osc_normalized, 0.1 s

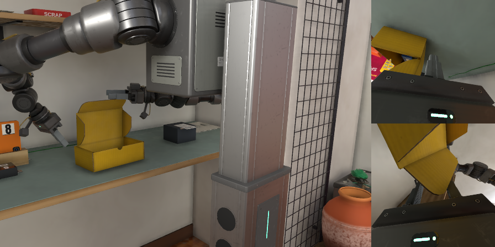R 515 54 254, 41 91 4, -91 41 -10, 53. L 556 231 81, -8 -57 -82, 99 1 -10, 0. Base. Camera -597 725 415, 70 -68 -21, -69 -72 2

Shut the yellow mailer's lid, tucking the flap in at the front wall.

[-0.017, 0.003, -0.038, -0.004, -0.031, 0.029, 0.05, 0.000, 0.000, 0.000, 0.000, 0.000, 0.000, 1.00, 0.000, 0.000, 0.000]
